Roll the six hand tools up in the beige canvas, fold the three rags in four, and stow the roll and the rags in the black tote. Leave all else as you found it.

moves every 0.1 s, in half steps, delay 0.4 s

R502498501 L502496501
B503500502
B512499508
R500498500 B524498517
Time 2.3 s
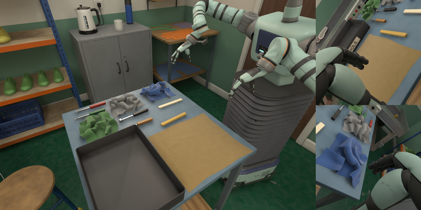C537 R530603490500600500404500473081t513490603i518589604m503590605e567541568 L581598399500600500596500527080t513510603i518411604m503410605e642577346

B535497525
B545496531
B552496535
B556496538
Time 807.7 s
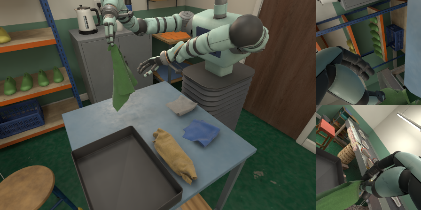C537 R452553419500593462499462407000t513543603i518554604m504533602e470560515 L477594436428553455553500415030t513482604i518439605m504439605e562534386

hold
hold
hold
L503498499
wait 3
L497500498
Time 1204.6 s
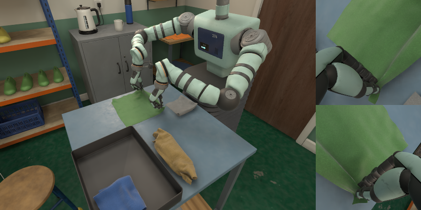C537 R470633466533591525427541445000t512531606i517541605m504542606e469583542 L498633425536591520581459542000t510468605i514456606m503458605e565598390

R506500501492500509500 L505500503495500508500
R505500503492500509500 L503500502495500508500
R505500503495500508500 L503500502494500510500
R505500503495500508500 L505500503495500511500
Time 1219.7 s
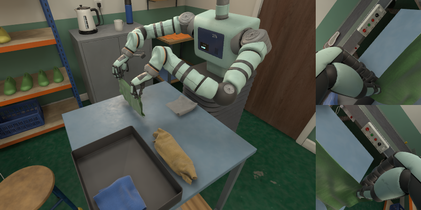C537 R445607453490599494420489442000t512532606i515544606m505544606e467578544 L472608410491599494588511546000t512470605i518460605m504457606e559591390

hold
hold
hold
hold
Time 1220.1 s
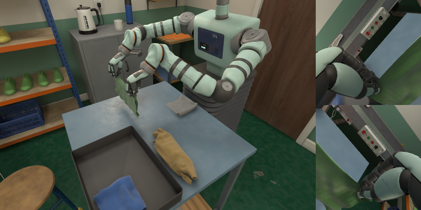C537 R442604451488599493420486442000t512532606i515544606m505544606e467576542 L469604408489599493588513546000t512470605i518460605m504457606e557589390

hold
hold
hold
hold
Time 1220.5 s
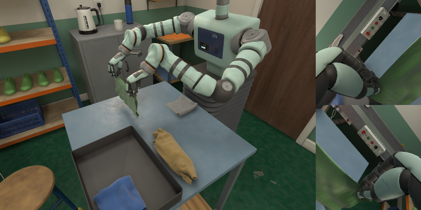C537 R442604451488599493420486442000t512532606i515544606m505544606e467576542 L469604408488599493588514546000t512470605i518460605m504457606e558589390

hold
hold
hold
hold
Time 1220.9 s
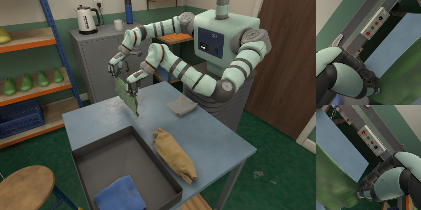C537 R442604451488599493420486442000t512532606i515544606m505544606e467576542 L469604408488599493588514546000t512470605i518460605m504457606e558589390

R502504501499500502500 L502504501499500502500
R501514503498500503500 L502514501498500503500
R501524503497500505500e503512507 L502524504497500505500
R504528505496500507500 L504528505496500507500
R514530511494500510500 L514530508494500510500
R524530515493500512500 L524528515493500512500
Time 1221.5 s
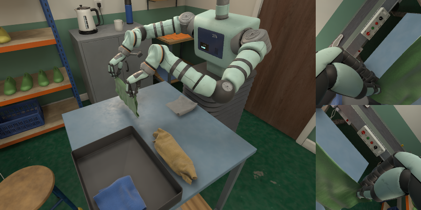C537 R442605451487599493420485442000t512532606i515544606m505544606e467577542 L469605408488599492588514546000t512470605i518460605m504457606e558589390

R527526517492498514500 L529528518492500514500
R529526518492500514500 L529526518492500514500
R531528519492500514500 L529526518492500514500
R531528519492500514500 L530528516492500514500
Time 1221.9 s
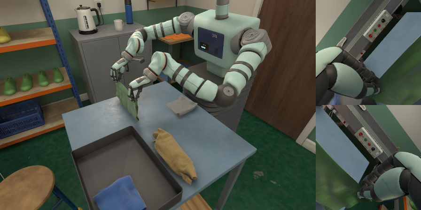C537 R443612453481598489421478443000t512532606i515544606m505544606e468581545 L470612409482598488586522545000t512470605i518460605m504457606e561594390

R529528518492500514500 L532528517492500514500e529524499
R529526518492500514500 L531526519492500514500e526524500
R529524518492500514500 L527524517492500514500e526524504
R525522516492500514500 L525522516493500512500e526522504
